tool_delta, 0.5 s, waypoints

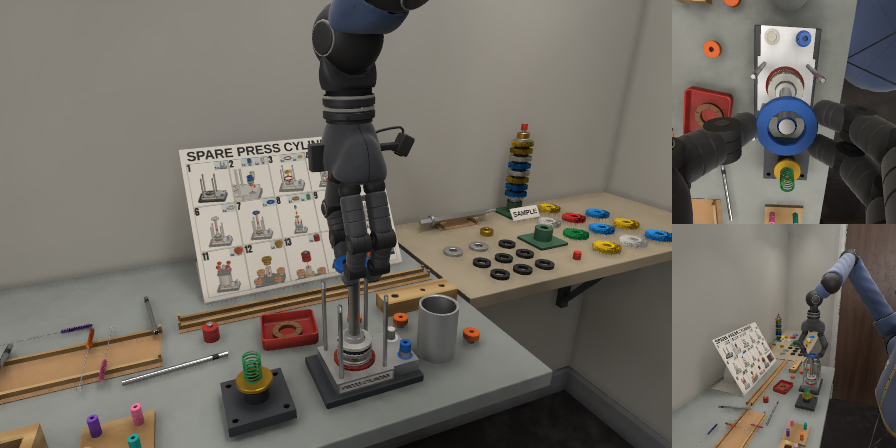R 14 249 511, 0 100 0, 34 0 -94, 40, tips 0 -32 176, 15 32 178, -15 30 178. Base. Camera 1234, -1 36 93, 100 2 0

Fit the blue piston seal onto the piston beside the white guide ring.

R500500586500500500485t500512497i500490498m500491498 B500500500
